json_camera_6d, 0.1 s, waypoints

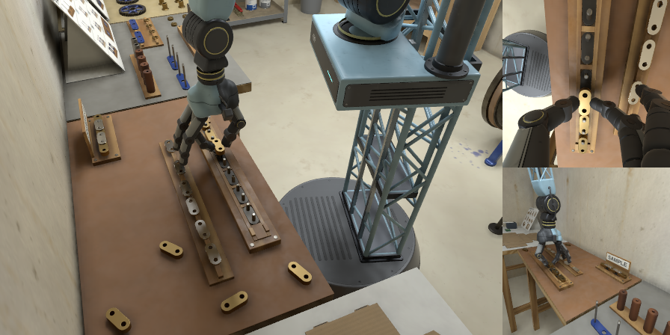R -85 -63 979, 1 74 67, -93 25 -26, 17, tips 0 -24 175, 30 94 176, 0 16 178, -30 94 177. Camera 672, -1 -74 -67
{"arm": {"position": [-0.085, -0.063, 0.979], "rotation": [0.364, 0.621, -0.694, -0.931, 0.253, -0.263], "gripper": 0.017, "thumb": [0.000, -0.024, 0.175], "index": [0.030, 0.094, 0.176], "middle": [0.000, 0.016, 0.178], "ring": [-0.030, 0.094, 0.177]}}

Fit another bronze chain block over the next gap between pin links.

{"arm": {"position": [-0.085, -0.055, 0.986], "rotation": [0.364, 0.621, -0.694, -0.931, 0.251, -0.264], "gripper": 0.003, "thumb": [0.000, -0.017, 0.173], "index": [0.030, 0.094, 0.176], "middle": [0.000, 0.005, 0.173], "ring": [-0.030, 0.094, 0.177]}}
